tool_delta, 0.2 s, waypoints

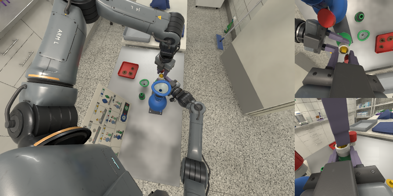R 91 585 381, -60 14 79, 79 0 61, 38. L 90 530 384, 0 100 0, -78 -1 63, 34. Base. Head 49 67. Camera 1508, 0 92 39, 100 0 0

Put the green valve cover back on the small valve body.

R500500500500500500462 L500500486 B500500500 E499500
